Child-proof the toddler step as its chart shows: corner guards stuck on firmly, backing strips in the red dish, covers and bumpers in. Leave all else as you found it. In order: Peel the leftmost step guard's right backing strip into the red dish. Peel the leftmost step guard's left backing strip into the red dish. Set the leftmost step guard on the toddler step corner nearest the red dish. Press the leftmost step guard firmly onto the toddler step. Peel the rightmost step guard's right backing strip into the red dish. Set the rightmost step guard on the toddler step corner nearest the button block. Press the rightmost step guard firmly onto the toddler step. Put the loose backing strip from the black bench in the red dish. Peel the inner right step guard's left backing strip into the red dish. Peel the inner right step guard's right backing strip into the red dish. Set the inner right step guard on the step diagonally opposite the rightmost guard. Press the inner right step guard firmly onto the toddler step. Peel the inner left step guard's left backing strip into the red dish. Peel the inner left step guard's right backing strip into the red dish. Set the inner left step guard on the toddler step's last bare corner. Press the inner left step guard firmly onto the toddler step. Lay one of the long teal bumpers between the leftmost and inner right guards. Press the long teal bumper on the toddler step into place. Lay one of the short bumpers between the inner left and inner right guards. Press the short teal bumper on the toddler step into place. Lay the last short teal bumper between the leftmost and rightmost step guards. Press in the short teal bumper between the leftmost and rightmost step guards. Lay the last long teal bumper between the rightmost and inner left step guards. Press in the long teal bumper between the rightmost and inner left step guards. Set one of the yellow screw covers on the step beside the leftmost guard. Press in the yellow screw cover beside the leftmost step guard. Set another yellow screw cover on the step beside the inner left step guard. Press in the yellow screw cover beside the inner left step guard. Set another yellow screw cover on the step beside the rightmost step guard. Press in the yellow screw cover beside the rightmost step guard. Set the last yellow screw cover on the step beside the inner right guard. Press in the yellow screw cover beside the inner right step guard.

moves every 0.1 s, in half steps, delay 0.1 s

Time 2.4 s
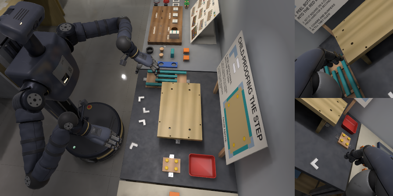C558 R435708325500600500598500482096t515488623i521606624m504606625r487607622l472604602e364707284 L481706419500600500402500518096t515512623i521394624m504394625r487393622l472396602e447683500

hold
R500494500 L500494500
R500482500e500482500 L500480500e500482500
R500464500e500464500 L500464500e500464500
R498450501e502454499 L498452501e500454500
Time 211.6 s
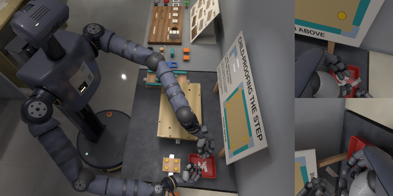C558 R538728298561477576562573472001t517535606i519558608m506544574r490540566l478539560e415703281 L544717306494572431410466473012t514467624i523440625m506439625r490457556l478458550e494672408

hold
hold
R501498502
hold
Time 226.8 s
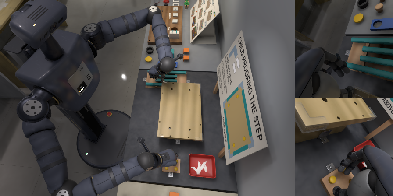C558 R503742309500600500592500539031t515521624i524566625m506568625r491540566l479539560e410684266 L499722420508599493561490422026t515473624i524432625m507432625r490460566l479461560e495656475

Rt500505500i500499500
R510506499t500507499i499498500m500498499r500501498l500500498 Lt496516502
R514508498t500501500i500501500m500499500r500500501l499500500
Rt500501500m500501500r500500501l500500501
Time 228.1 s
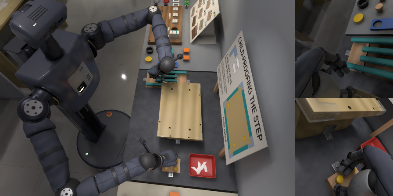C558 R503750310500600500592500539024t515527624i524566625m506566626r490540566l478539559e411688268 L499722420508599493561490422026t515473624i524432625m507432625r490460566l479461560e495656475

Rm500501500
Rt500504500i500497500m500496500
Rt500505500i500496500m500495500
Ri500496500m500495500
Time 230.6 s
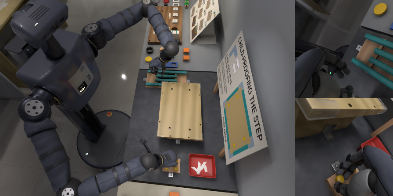C558 R504751310500600500592500539010t516532624i523558625m506557625r490543556l478542551e411688268 L499716427510597479588481456023t515472624i523434625m506434625r490459566l478461559e486654490

L509524535485420511500
Rt499510497i500497499m500496498 L511524534488418514500
Rt499508498i500498499m500497498 L514526538493418517500
Rm500496498 L518530538497418518500
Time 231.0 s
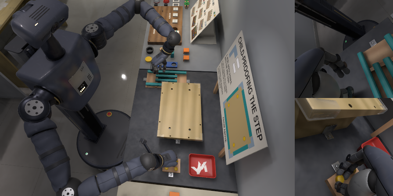C558 R504751310500600500592500539010t516533624i524558625m506557625r490543556l478542551e411688268 L501722436516596478597490523025t515473624i523434625m506433625r490459566l478461559e469657506

Ri499497499 L522532539501420518500
Rt499511497i499496499m500495498 L523534541502420520500
Rt499512497m500494498 L526536544504420520500
L529542548506420519500
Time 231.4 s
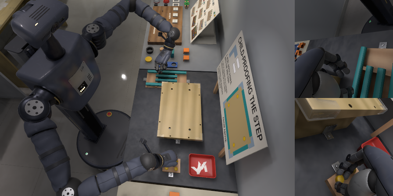C558 R504751310500600500592500539010t516533624i524558625m507557625r490543556l478542551e411688268 L505728444512598487573500568025t515473624i523434625m506433625r490459566l478461559e463657510

Rt499511497 L532550549508420520500
Rt499510497m499495498 L532556551510424518500
Rt498508498i499497499m499496498 L525556540509442514500
Rt498507498i499498499m499497498 L517550528507462508500
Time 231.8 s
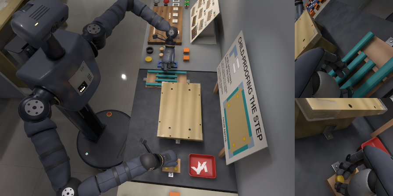C558 R504751310500600500592500539010t516532624i524558625m506557625r490543556l478542551e411688268 L511738455503600497524502597025t515473624i523434625m506433625r490459566l478461559e458657513

Rt498506499r500500501l501500501 L510532514503480503500
Rr500499502
Rt499509497i500497499m500496498
Rt499510497m500495498r500500499
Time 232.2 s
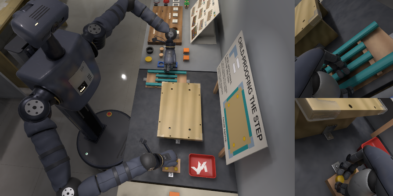C558 R504751310500600500592500539010t515532625i523558625m506557625r490542557l479542552e411688268 L512744458500600499512501599025t515473624i523434625m506433625r490459566l478461559e458658513

Rl500500499
Rt499511497i499496499m500494498
Rt499513496i499495498m500494497 L503502497
hold
Rt499512497i499496499
hold
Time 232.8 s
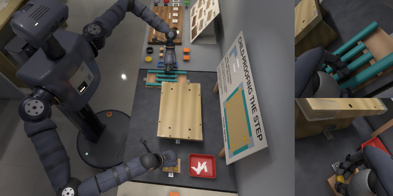C558 R504751310500600500592500539010t515533624i524557624m506557625r490542556l478542551e411688268 L513744458501600499512501599025t515473624i523434625m506433625r490459566l478461559e458658513

hold
L499518498502500501500
Rt499510497m500495498 L499532496
Rt499508498i499497499m500496499 L499534496
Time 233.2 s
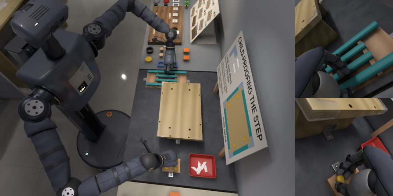C558 R504751310500600500592500539010t515533624i524558625m506557625r490542556l478542551e411688268 L513745458500600500512500599025t515473624i523434625m506433625r490459566l478461559e459658513

Rt498507498i499498499m500497499 L502526499
L502516506
Rt498506499r500500501l500500501 L501512510m500498502
Rr500500502 L502508508m500498502
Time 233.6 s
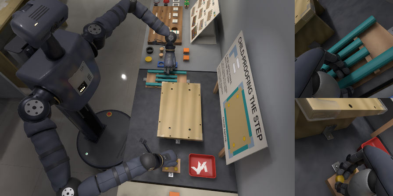C558 R504751310500600500592500539010t515533624i523558625m506557625r490542556l478542551e411688268 L512750458500600500512500599024t515473624i523434625m506435624r490459566l478461559e460660511

Rt498507498i500497499m500496498r500500501 L502506501m500498501
L501506498m500500499
Ri500498500 L501508496m500500499
hold
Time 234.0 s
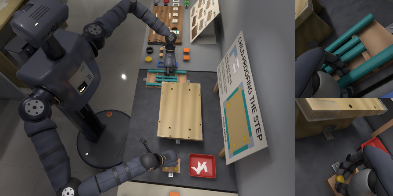C558 R504751310500600500592500539010t515532624i524558625m506557625r490542558l478542552e411688268 L512751459500600500512500599026t515473624i523434625m506433626r490459566l478461559e461660511

Rt498509498i499497499m500495498
Rr500501499 L502502499t500496500i500503500m500503500
Rt498508498m500496498l501500499 Lt500495500i500504500m500504500
Rt498507498m499497498r500500499 Lt500495500m500504500
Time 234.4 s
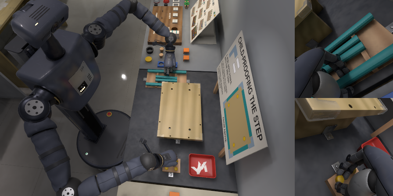C558 R504751310500600500592500539010t515532625i523558625m507557625r490543557l478542552e411688268 L512752458500600500512500599024t515473624i523434625m506433625r490459566l478461559e461660511

Ri500498499l501500500 Lt500495500i500504500m500504500
Rt498506498r500499501 Lt500499500i500499500m500502500
Rt499509497i499497499m500495498r500500501 Lt501493498i500503499m500503499r500500499l501500499
Rt499512497i499495499m500494498 Lt502485495i499506498m500506497r500500497l501500497
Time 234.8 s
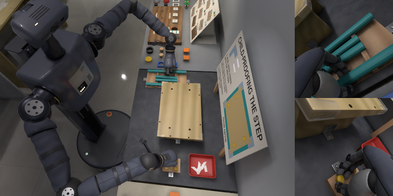C558 R504751310500600500592500539010t515532624i524558625m506557625r490542557l479542552e411688268 L512752458500600500512500599018t515470625i524437625m506437625r490460566l478461559e461660511

Rt499516495i499493498m500492497r500501499 Lt502480493i499510497m499508496
Rt500518494i499492497m500491496l500500499 Lr500500497
Rt500517495i499494498m500492497 Li498510497m499509497r500500497l501499498
Rt499514496i499496498m499494497 Li498510497l501499498
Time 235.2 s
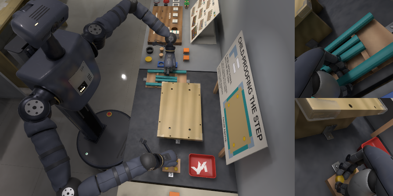C558 R504751310500600500592500539009t515533624i524557625m507557625r490543557l478542551e411688268 L512752458500600500512500599015t515467624i524437625m506437625r490460563l479461557e461660511

Rt499512497i499496499m499495498 Lr500500497l500499498
Rt499510497i499497499r500500499
Rt499508498i499497499m500496498 L502496499m500509496r500499497l500500498
Ri499498499 L502480499
Rt499507498 L501458498501500502500r500499497l500499498
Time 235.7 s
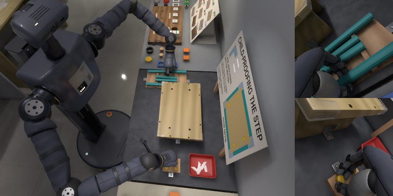C558 R504751310500600500592500539010t515533624i524557625m506557625r490543556l478542551e411688268 L512752458500600500512500599015t515467624i523437625m506438625r490459559l479460554e461660511

Rr500500501l500500501 L502430485506500505500
Rt499508498i499497499 L505410469511498509500
Rt499511497i499496499m500495498r499500500 L510400445523492514500r500499499l500499499
Rt500513496i499495498m500494497 L516400422532486517500
